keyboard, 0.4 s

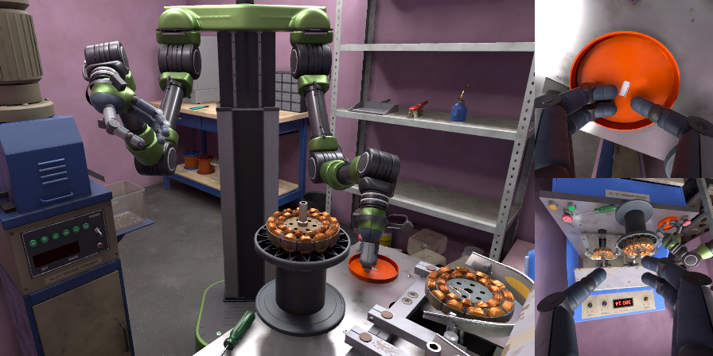R -228 163 710, 69 62 -37, 48 -1 88, 43, tips 0 -31 145, 12 29 146, -12 29 146. L 229 478 742, 0 100 0, -32 0 -95, 14, tips 0 16 129, 12 -15 130, -12 -14 130. Camera 480, 0 33 94, 100 0 0

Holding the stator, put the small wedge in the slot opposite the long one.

L> x9 thumb 0 -5 1 index 0 5 0 middle 0 5 0
